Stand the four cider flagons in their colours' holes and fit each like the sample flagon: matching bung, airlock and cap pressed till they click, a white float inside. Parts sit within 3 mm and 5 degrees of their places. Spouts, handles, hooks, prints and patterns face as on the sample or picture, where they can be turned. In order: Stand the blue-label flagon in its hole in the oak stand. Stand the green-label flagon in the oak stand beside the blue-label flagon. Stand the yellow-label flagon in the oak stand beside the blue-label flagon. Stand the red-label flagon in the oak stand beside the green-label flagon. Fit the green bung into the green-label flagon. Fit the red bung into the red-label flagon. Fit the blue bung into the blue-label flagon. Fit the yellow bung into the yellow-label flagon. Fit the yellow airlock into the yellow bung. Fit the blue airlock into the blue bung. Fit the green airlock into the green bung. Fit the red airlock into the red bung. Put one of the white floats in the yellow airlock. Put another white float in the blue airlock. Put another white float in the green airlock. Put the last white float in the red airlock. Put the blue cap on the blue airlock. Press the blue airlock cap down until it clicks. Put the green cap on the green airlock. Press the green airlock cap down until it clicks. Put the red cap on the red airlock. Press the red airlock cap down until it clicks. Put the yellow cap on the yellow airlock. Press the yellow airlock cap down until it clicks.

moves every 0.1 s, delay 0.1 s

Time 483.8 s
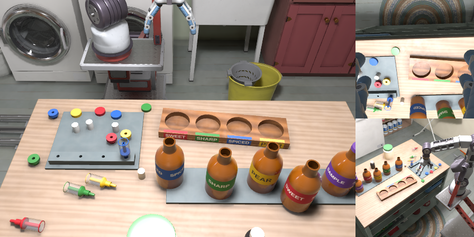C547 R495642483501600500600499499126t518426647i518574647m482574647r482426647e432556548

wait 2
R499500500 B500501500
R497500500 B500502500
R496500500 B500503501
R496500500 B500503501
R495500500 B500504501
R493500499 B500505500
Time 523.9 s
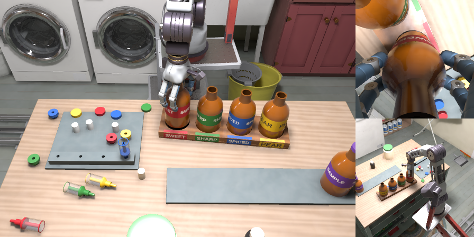C547 R502682443500600497446497416068t519457646i518541646m482542646r482456646e510561517

R500511500
R500511500
R500508500
hold
hold
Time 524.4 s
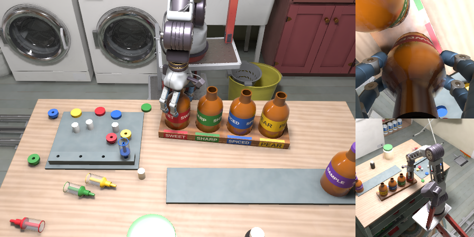C547 R503688442500600496446497416068t519457646i518541646m482542646r482456646e509562513

Rt500521497i500466492m500464491r500538491
R500502500t500510499i500483498m500482498r500519498
R500501500t500499500i500500501m500500501r500500501
R500500501i500501500m500501500r500499500
R500500501
Rt499500500i500500499m500500499r500500499
R500500500t500499500i500501500m500501500r500499500
Rt500495500i500505500m500505500r500496500
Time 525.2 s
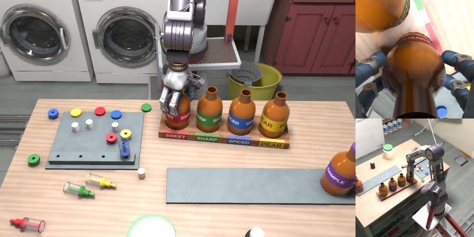C547 R503688442500600497446497416074t519454647i518544646m482545646r482453646e509562514

Rt500493500i500509500m500508500r500493500
Rt500495500i500507500m500506500r500495500
R500496500t500498500i500504500m500503500r500499500
R500480500
R500464500t500501500
R500456500
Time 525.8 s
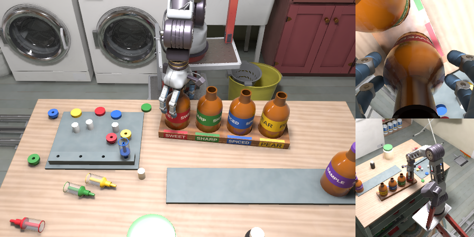C547 R503683443500600497446497416086t519449647i518551646m482551647r482448646e510560519

R499456500
R494459499
R487465496500499500500t500502500i500498500m500498500r500503500
R473477490500498500500t500505500i500494500m500494500r500506500
R460490486501498500500t500508500i500491500m500491500r500509500
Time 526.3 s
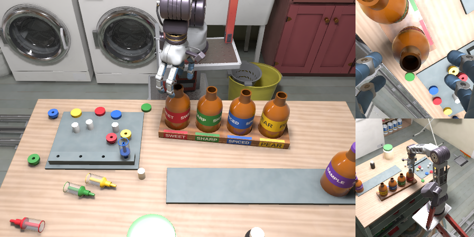C547 R499662441501600496447497415084t519450647i518550646m482550647r482450646e510558527

R452504484501497500500t500510500i500489500m500489500r500511500
R451512484500497501500t500508500i500488500m500488500r500512500
R452518484500497501500t500506500i500488500m500488500r500512500
R452519484500497501500t500505500i500488500m500488500r500512500
R452520484500497501500t500508500i500488500m500488500r500512500
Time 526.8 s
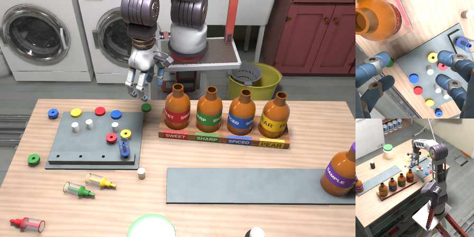C547 R477665434501600497450498413059t519461647i518536646m482536647r482464646e503562516

R452519484500497501500t500510500i500495500m500495500r500505500
R452519483500497500500t500511500i500495500m500495500r500505500
R452519484500497500500t500503499i500494499m500494499r500506499
R452520484500497501500t500510497i500480495m500480495r500519495
R452519484500497501500t500502500i500499500m500499500r500501500
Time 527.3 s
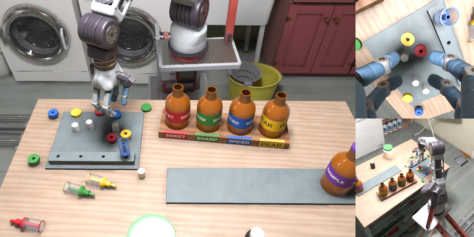C547 R449676424501600498456498410034t519473646i518524646m482524646r482476646e486573498

R452519484500497501500t500508499i500493498m500492498r500507498
R452519484500497500500t500498502i500509503m500509503r500491503
R453520484500496500500
R452520484500496501500i500507502m500507502
R452519484501497501500
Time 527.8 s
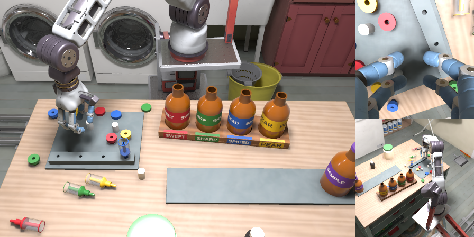C547 R424686415501600498462499408030t519477647i518522647m482522647r482477646e470588486

R452519484500498501500
R453520484500497501500
R452519484500497501500
R452520483500497500500
R456517486500497500500
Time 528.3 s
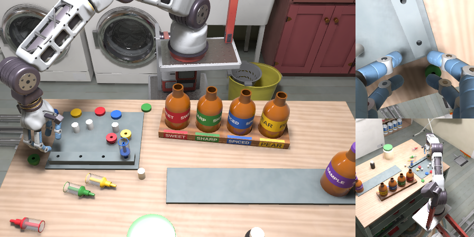C547 R401694407500600500466500406032t519476647i518524647m482524647r482476647e457606478

R474511491
hold
hold
R500500499
hold
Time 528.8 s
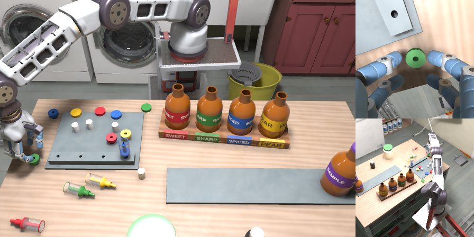C547 R390699403500600500469500405032t519476647i518524647m482524647r482476647e449621474

hold
R500508500
R500516500
R499520500
R499517500t500502500i500497500m500497500r500502500
R500514500t500506500i500494500m500494500r500506500
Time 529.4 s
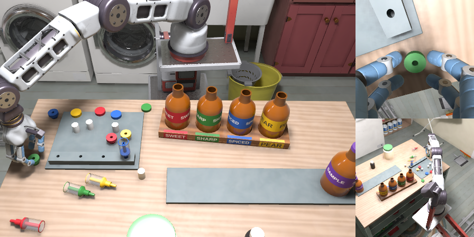C547 R389705402500600500469500405032t519476647i518524647m482524647r482476647e449624473

R501510500
R500506500t500506500i500494500m500494500r500506500
Rt500505500i500494500m500494500r500506500
Rt500502499i500498499m500497499r500502499
Rt500509497i500487495m500487495r500513495
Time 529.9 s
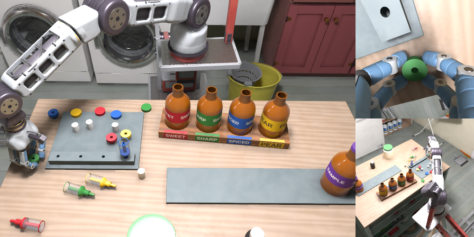C547 R389709403500600500469500405017t519484647i518517647m482516647r482483647e448625473

Rt500515493i500478489m500478489r500522489
R500500500500500501500t500519491i500472486m500473486r500528486
hold
Rt499516492m500477488
R501498500
